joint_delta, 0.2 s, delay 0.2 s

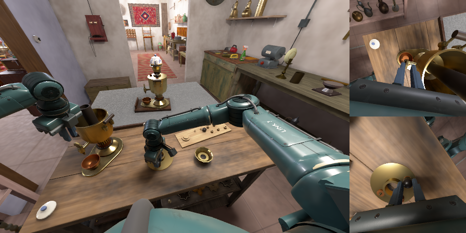R joints 83 15 -105 92 82 -73 20, 423 -14 44, 0 0 -100, -86 51 0, 24. L joints 90 50 -83 98 77 -102 -70, 501 292 220, 11 22 -97, 90 -43 0, 15. Torso joints 398. Base. Head -14 38. Camera 112 -21 549, 77 -19 -62, -24 -97 0

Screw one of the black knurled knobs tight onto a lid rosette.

R479500507492482497908476 L497499498498498503499500 T502 B500500500
